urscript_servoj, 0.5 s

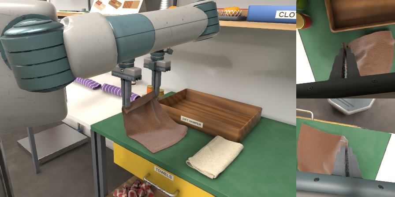R joints 99 -6 -104 107 95 -73 90, 405 152 152, -1 0 -100, -37 93 1, 4. L joints 86 43 -89 105 86 -89 -96, 598 227 153, 0 1 -100, 37 -93 0, 6. Torso joints 714. Base. Camera 41 -682 529, 46 81 -36, 87 -48 3
servoj([1.7276, -0.1051, -1.8150, 1.8673, 1.6505, -1.2720, 1.5634]) # right
rq_move(246) # right
servoj([1.4947, 0.7464, -1.5570, 1.8310, 1.4971, -1.5510, -1.6816]) # left
rq_move(244) # left
set_torso([0.714])
set_base([0.000, 0.000, 0.0000])

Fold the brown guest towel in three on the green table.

servoj([1.6941, -0.1642, -1.8438, 1.8168, 1.6261, -1.2527, 1.5784]) # right
rq_move(247) # right
servoj([1.4595, 0.7843, -1.5694, 1.8431, 1.4640, -1.5196, -1.7049]) # left
rq_move(246) # left
set_torso([0.713])
set_base([0.000, 0.000, 0.0001])
